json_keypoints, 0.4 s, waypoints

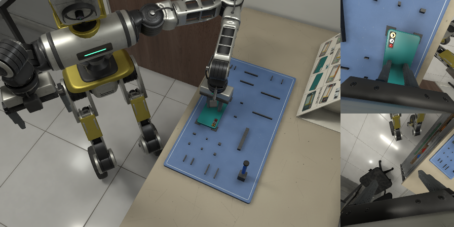R 359 -183 381, 0 0 -100, 0 100 0, 110. L 317 352 37, 0 0 -100, -77 -64 0, 32. Base. Camera 910 -45 1059, -52 19 -83, 40 92 -4
{"right": {"points": [358.6, -183.0, 501.4, 358.9, -248.3, 381.5, 358.9, -118.3, 381.2]}, "left": {"points": [317.1, 351.9, 157.2, 297.5, 334.9, 37.2, 337.5, 368.2, 37.2]}, "base": [0.0, 0.0, 0.000]}

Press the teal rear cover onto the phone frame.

{"left": {"points": [317.2, 351.9, 156.3, 309.8, 345.1, 36.3, 325.2, 357.9, 36.3]}, "base": [-0.1, 0.0, 0.000]}
